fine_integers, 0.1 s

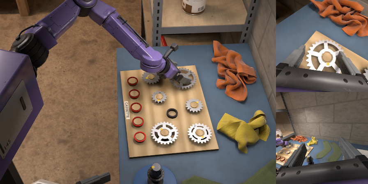R 505 -168 356, 73 68 -7, 69 -72 9, 94. L 540 560 44, 50 52 -69, 72 -70 0, 94. Base. Camera 673 -536 1210, -18 62 -76, 96 28 0
50503,-16775,35567,-18422,-8307,-17850,9400,53981,56041,4410,-24318,-10275,-10326,9400,0,0,0

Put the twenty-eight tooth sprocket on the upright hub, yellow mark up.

50508,-16777,35562,-18421,-8307,-17850,9400,53979,56040,4408,-24321,-10279,-10321,5400,9,0,-1
